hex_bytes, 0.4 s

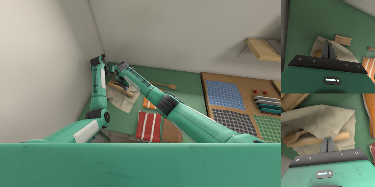R -118 673 511, 0 100 0, 86 0 -51, 4. L -223 647 646, 27 88 39, 96 -21 -17, 3. Base. Head 0 55. Camera 1505, 0 82 57, 100 0 0

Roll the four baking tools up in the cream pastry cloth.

80680181C800800800EFC800800800800800800F52800800800800800
